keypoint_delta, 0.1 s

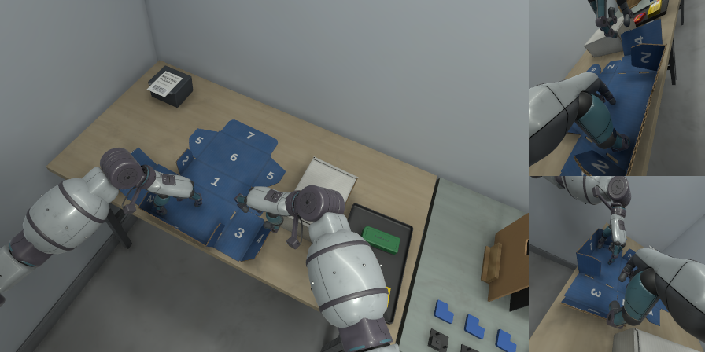R 49 885 434, -12 99 7, -82 -14 55, 32, tips 23 23 138, 23 96 140, 9 54 93. L -179 965 501, 1 100 0, -96 1 -29, 55, tips 22 -6 153, 21 -108 154, 8 -54 91. Base. Camera 987, 7 84 54, 100 -8 0

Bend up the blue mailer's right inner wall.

R522489526502502497494500502t500499501i500500500m499500500 L497519500507501501498499499t500497501i500501500m500500500 B500500500
